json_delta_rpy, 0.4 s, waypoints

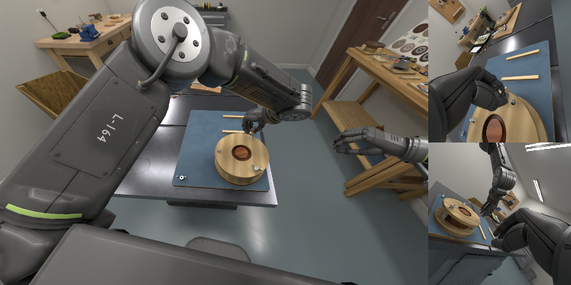R 441 -304 180, 24 53 -82, 35 74 58, 5, tips 13 31 104, 17 48 105, 3 49 105, -11 49 103, -23 51 92. L 520 -64 135, 1 0 -100, -67 -74 -1, 6, tips 12 -30 104, 19 -51 106, 3 -46 105, -10 -42 102, -23 -44 92. Base. Camera 128 9 517, 62 12 -78, 18 -98 0

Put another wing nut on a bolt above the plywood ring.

{"right": {"position": {"x": 0.2, "y": 1.1, "z": 0.2}, "grip": 0.07, "thumb": {"thumb_x": 0.2, "thumb_y": -0.7, "thumb_z": -0.1}, "index": {"index_x": 0.0, "index_y": 0.2, "index_z": 0.1}, "middle": {"middle_x": 0.0, "middle_y": 0.1, "middle_z": -0.5}, "ring": {"ring_x": 0.0, "ring_y": -0.1, "ring_z": 0.0}, "little": {"little_x": 0.1, "little_y": 0.0, "little_z": 0.0}}, "left": {"position": {"x": -0.9, "y": -0.9, "z": -5.6}, "rotation": {"roll": -0.2, "pitch": -0.1, "yaw": -0.1}, "grip": 0.00, "thumb": {"thumb_x": 1.1, "thumb_y": -12.1, "thumb_z": -4.1}, "index": {"index_x": -1.9, "index_y": 9.2, "index_z": -2.8}, "middle": {"middle_x": 0.8, "middle_y": 4.6, "middle_z": -2.6}, "little": {"little_x": 0.1, "little_y": 0.0, "little_z": 0.0}}}
